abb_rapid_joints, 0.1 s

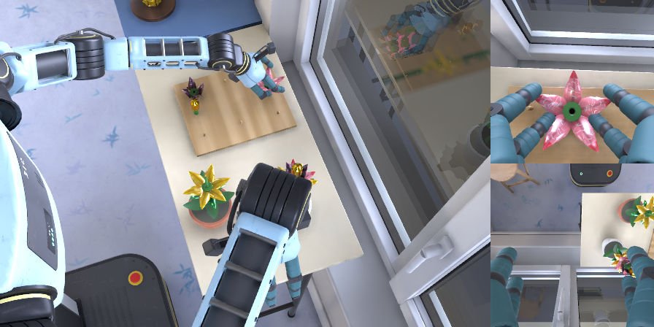R joints 138 45 -114 99 -56 97 139, 439 -202 456, 0 0 -100, 0 100 0, 112, tips 19 -66 131, 19 66 131, -19 66 131, -19 -66 131. L joints 37 33 -39 59 -143 46 -74, 657 339 42, 58 1 -82, 2 -100 0, 63, tips 19 40 131, 19 -40 131, -19 -27 131, -19 27 131. Torso joints 783. Base. Camera 329 -411 1263, 14 40 -90, 95 -32 0
T_ROB_R: MoveAbsJ [138.2,44.9,-114.0,98.5,-56.1,97.4,138.7], vmax, fine, tool0;
T_ROB_R: g_MoveTo 111.7;
T_ROB_R: Set_thumb [18.6,-65.9,131.2];
T_ROB_R: Set_index [18.6,65.7,131.2];
T_ROB_R: Set_middle [-18.6,65.7,131.2];
T_ROB_R: Set_ring [-18.6,-65.7,131.2];
T_ROB_L: MoveAbsJ [37.1,32.9,-38.9,59.4,-142.6,45.5,-74.0], vmax, fine, tool0;
T_ROB_L: g_MoveTo 63.5;
T_ROB_L: Set_thumb [18.6,40.0,131.2];
T_ROB_L: Set_index [18.6,-39.6,131.2];
T_ROB_L: Set_middle [-18.6,-26.9,130.8];
T_ROB_L: Set_ring [-18.6,26.7,131.0];
Set_torso [783.5];
Set_base [0.0,0.0,0.0];

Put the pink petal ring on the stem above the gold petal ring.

T_ROB_L: MoveAbsJ [37.2,34.3,-38.6,62.5,-142.5,47.9,-73.0], vmax, fine, tool0;
T_ROB_L: Set_thumb [18.6,39.8,131.2];
T_ROB_L: Set_index [18.6,-39.8,131.2];
T_ROB_L: Set_middle [-18.6,-15.6,127.9];
T_ROB_L: Set_ring [-18.6,15.3,128.2];
Set_base [-0.1,0.0,0.0];
